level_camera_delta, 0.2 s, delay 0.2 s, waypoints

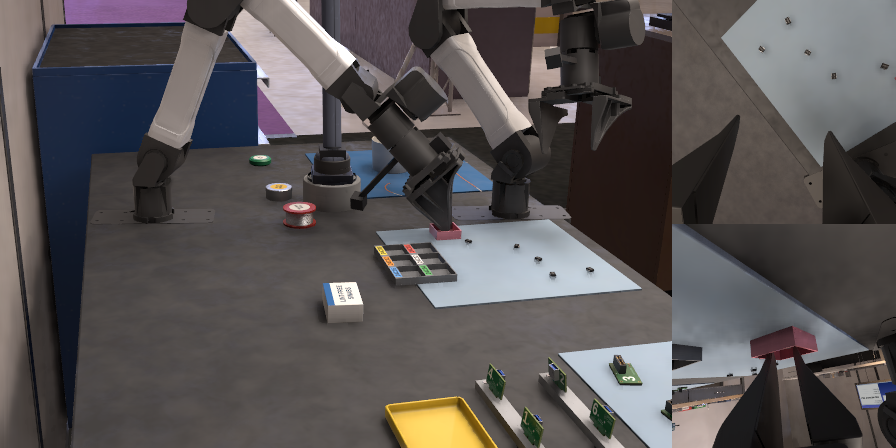R 175 482 1341, 69 71 -17, 24 1 97, 17. L 351 343 1311, 2 93 -35, -78 24 58, 75. Camera 502, 0 34 94, 100 -1 0

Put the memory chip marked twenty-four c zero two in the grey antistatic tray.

R501504500500500500494
